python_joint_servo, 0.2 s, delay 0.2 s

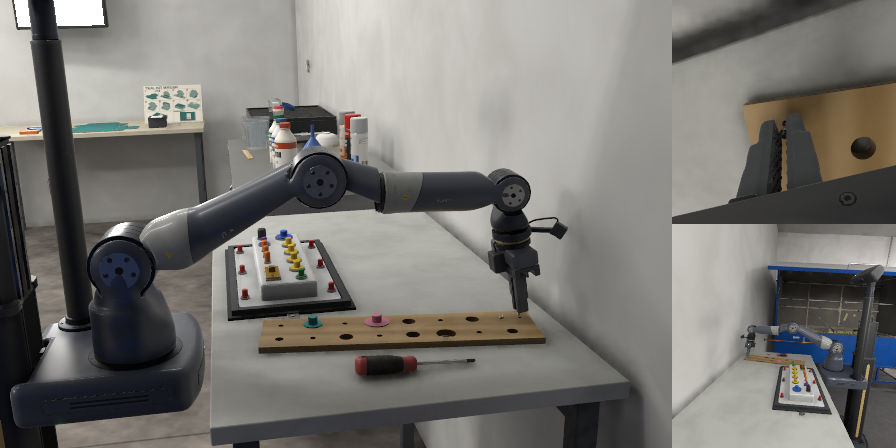R joints 5 73 18 1 79 -4, 771 -56 39, 16 0 -99, -1 -100 -1, 7. Torso joints 460. Base. Camera 237 -1196 531, 16 95 -26, 99 -17 -3
arm.servo_j([0.085, 1.277, 0.320, 0.018, 1.381, -0.072])
arm.gripper.move(0.007)
torso.move(0.460)
base.move(0.000, 0.000, 0.000)

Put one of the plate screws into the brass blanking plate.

arm.servo_j([0.037, 0.960, 0.838, 0.010, 1.179, -0.026])
arm.gripper.move(0.000)
